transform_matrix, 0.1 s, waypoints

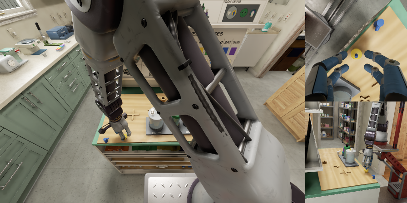R 502 358 81, 0 -1 -100, 71 71 -1, 38, tips 19 -27 146, 18 27 146, -18 27 146, -18 -27 146. Base. Head 0 47. Camera 206 190 657, 68 0 -73, 0 -100 0
matrix: -0.708 0.706 0.000 0.502 0.706 0.708 -0.009 0.358 -0.006 -0.006 -1.000 0.081; gripper: 0.038; thumb: 0.019 -0.027 0.146; index: 0.018 0.027 0.146; middle: -0.018 0.027 0.146; ring: -0.018 -0.027 0.146
base: 0.000 0.000 0.000
head: 0.002 0.822

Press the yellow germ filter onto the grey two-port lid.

matrix: -0.710 0.705 0.000 0.502 0.705 0.710 -0.008 0.358 -0.005 -0.006 -1.000 0.051; gripper: 0.039; ring: -0.018 -0.027 0.147
head: 0.001 0.818
